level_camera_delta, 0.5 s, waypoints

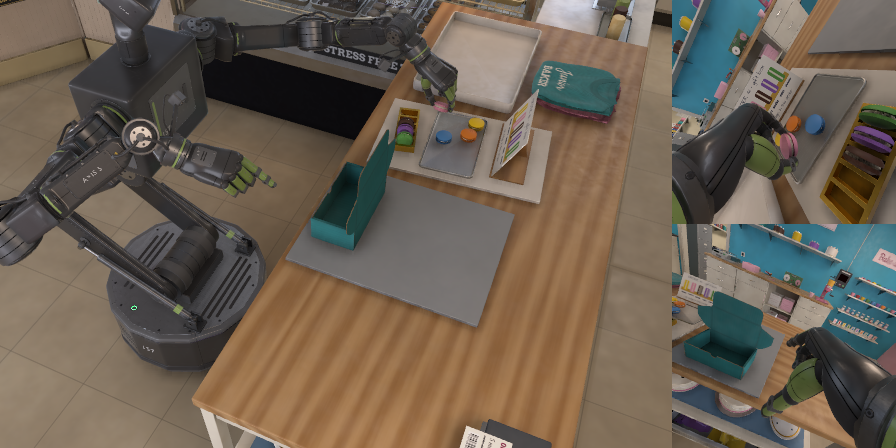R -167 885 896, 44 88 19, 86 -35 -36, 72, tips 15 -12 123, 15 106 124, 6 43 74, -10 40 66, -21 39 60. L 287 1026 1335, 26 96 6, -73 15 67, 23, tips 15 -20 124, 15 -73 126, 6 -43 68, -9 -41 61, -21 -40 55. Base. Camera 1114, 1 75 67, 100 -1 0

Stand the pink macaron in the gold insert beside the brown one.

R500500500500500500499t500500500i500500500m500500500r500500500l500500500 L463495507455477532485t499496499i501505499m500500501r500501500l500500500 B500500500
